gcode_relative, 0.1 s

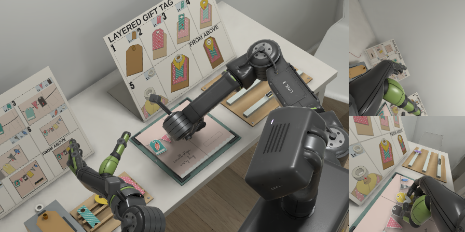R 503 -278 31, 43 -8 -90, -18 -98 0, 8, tips 17 31 106, 18 63 108, 7 44 68, -10 41 60, -22 41 54. L 417 130 456, 52 -85 5, -83 -48 27, 96, tips 15 12 123, 21 -106 124, 4 -106 125, -13 -107 122, -28 -104 102. Base. Camera -157 639 1389, 39 -52 -76, -84 -55 -5

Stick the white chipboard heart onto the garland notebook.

T1 G91 G1 X2.7 Y7.0 Z-3.7 A0.0 B0.0 C0.0 S3.8
